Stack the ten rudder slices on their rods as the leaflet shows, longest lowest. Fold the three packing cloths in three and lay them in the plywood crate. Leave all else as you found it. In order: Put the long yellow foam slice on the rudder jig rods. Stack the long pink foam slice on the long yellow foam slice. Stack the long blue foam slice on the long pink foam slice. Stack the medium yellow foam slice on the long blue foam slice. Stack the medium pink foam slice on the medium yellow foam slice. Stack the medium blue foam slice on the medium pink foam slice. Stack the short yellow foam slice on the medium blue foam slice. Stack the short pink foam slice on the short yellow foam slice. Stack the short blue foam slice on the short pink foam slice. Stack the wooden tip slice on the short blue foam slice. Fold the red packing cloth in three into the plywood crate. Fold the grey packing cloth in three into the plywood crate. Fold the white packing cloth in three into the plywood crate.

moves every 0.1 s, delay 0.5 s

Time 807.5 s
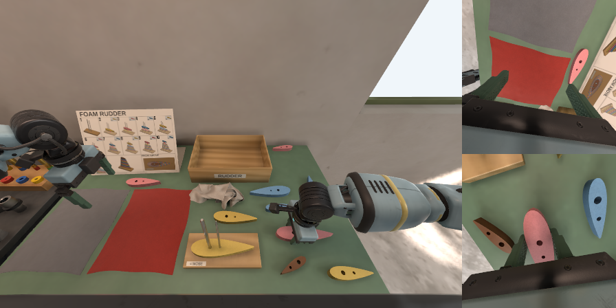C543 R551638301500600500503500600044e621559279 L399603318500600500500500600110e359541252 E500543

R477457495499499500500
R477457495e480474514
R476457495
R472460495
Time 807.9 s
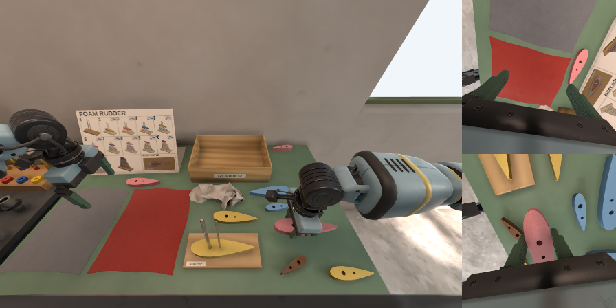C543 R543618299500600500502500600044e616551285 L399603318500600500500500600110e359541252 E500543

R467464494
R461472494500499500500
R457480495
R453489495e452487515
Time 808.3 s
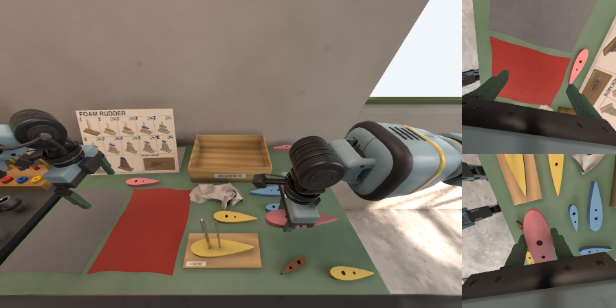C543 R533599296500600500501500600044e608540291 L399603318500600500500500600110e359541252 E500543

R451495495e450490513
R450500495e449494510
R451502495
R454501495
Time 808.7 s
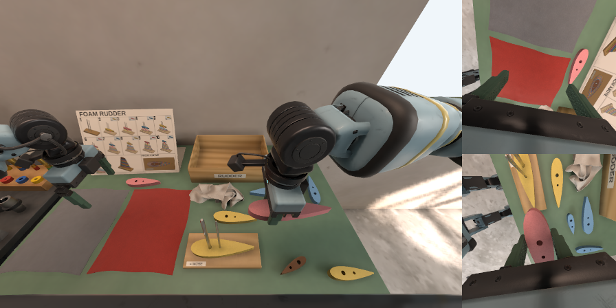C543 R517585294500600500500500600044e592533298 L399603318500600500500500600110e359541252 E500543

R461503496
R474506498
R488509499
R497506499
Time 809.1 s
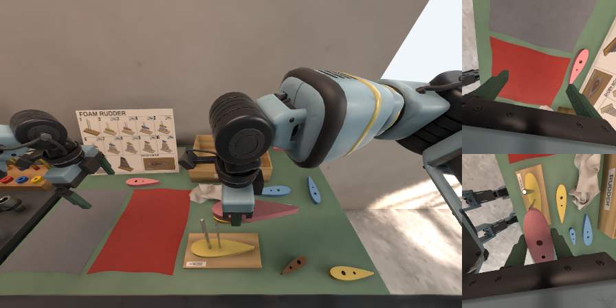C543 R496583292500600499500501600044e570529303 L399603318500600500500500600110e359540252 E500543

R499502500
hold
hold
R500501500
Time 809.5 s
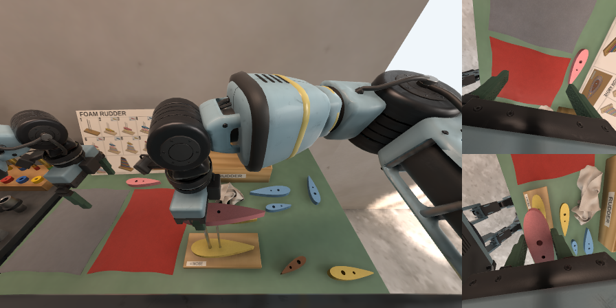C543 R482586290500600499500501600044e558531303 L399604318500600500500500600110e359541252 E500543

R500502500
R500504500
R500505500
R500506500
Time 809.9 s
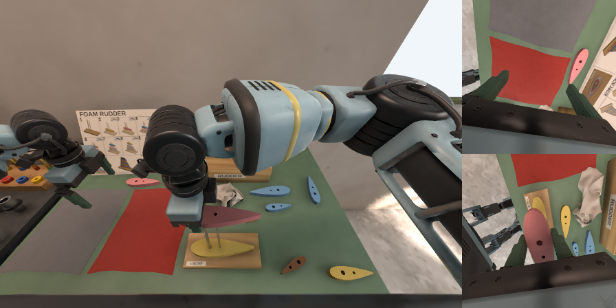C543 R481587290500600500500500600044e557531303 L399603318500600500500500600110e359541252 E500543

R500506500
R500507500
R500507500
R500507500
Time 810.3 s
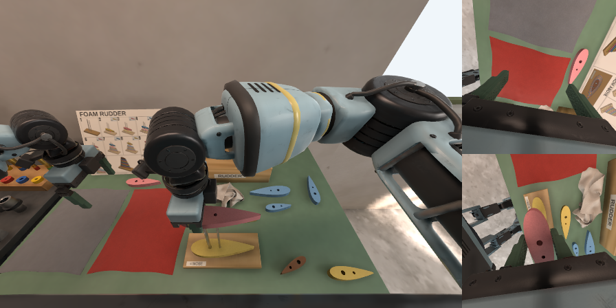C543 R481588290500600500500500600044e557532303 L399603318500600500500500600110e359541252 E500543

R500508500
R500510500
R500511500
R500513500e500504501
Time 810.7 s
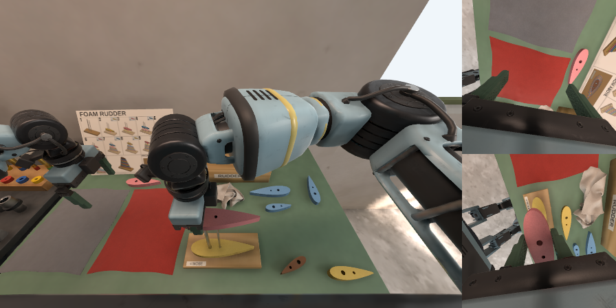C543 R481591290500600500500500600044e557534304 L399603318500600500500500600110e359541252 E500543

R500516500e499504501
R500518500
R500519500
R500518500
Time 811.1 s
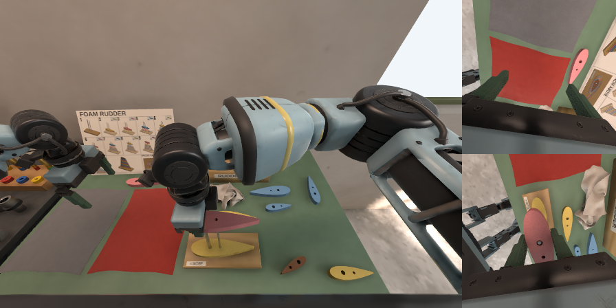C543 R481595290500600500500500600044e557536304 L399603318500600500500500600110e359541252 E500543

R500515500
R500512500
R500509500
hold
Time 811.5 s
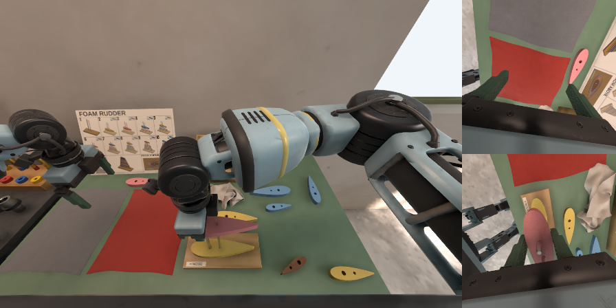C543 R481601290500600500500500600044e557539304 L399603318500600500500500600110e359541252 E500543

hold
hold
R500500499500500500523
hold
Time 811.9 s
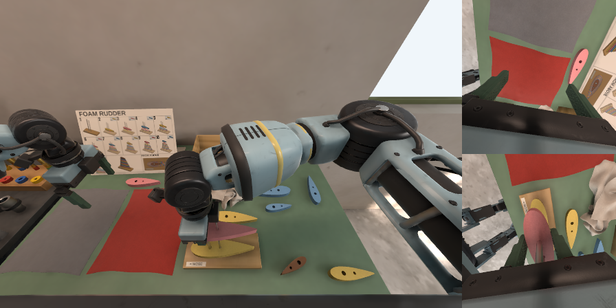C543 R481607290500600500500500600044e556542304 L399603318500600500500500600110e359541252 E500543

R500500500
hold
hold
hold
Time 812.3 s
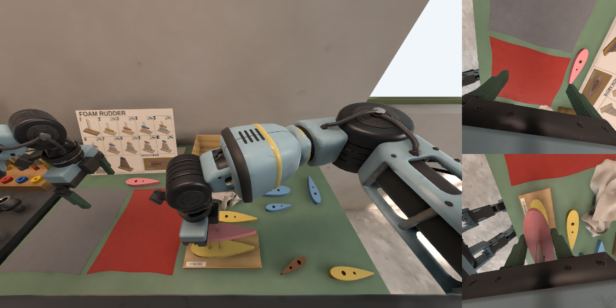C543 R481608290500600500500500600046e556542304 L399603318500600500500500600110e359541252 E500543

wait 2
R506494500
R514488500
R525482501
R536480503
R545486505500502500500e546489495
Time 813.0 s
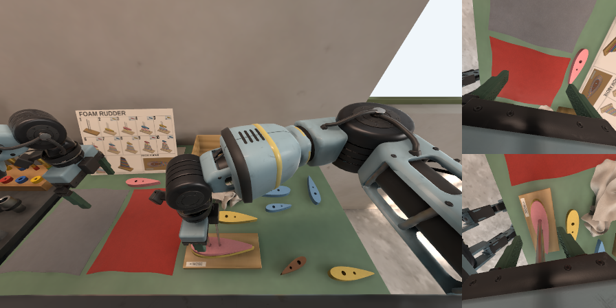C543 R481608290500600500500500600067e556542304 L399603318500600500500500600110e359541252 E500543

R549494507500505500500e550493492
R543499510500511499500
R535501512499516499500
R526502513500518500500
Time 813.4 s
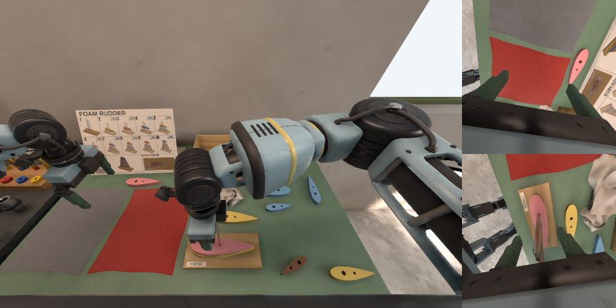C543 R489602290500600500500500600067e567539304 L399603318500600500500500600110e359541252 E500543

R520503513500518500500
R517502512500518499500
R515502512500519499500
R514502512500519500500
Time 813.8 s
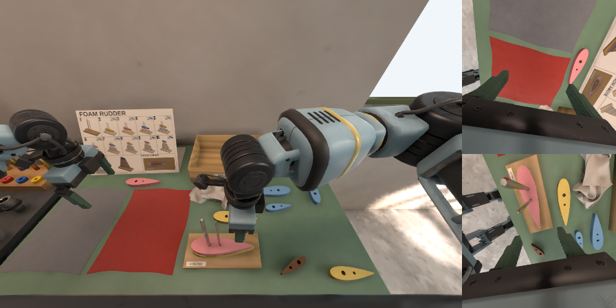C543 R508600294500600500512500599067e586537301 L399603318500600500500500600110e359541252 E500543

R514503512500518500500
R514503512500518500500e511499494
R513503512500518500500
R513502512500518500500
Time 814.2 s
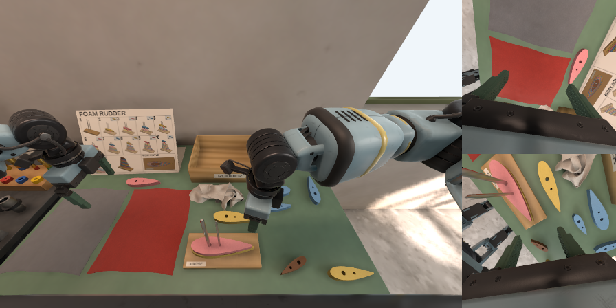C543 R517601299500600500538500592067e594538298 L399603318500600500500500600110e359541252 E500543

R513503512500519500500
R513503512500519500500
R513503512500518500500
R512503512500518499500
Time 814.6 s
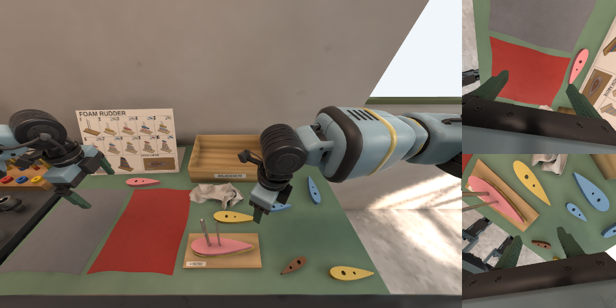C543 R523602304500600500562500578067e600539295 L399603318500600500500500600110e359541252 E500543

R511503511500518499500
R511504511500518500500e507499496
R511504511500518500500
R511503512500519500500
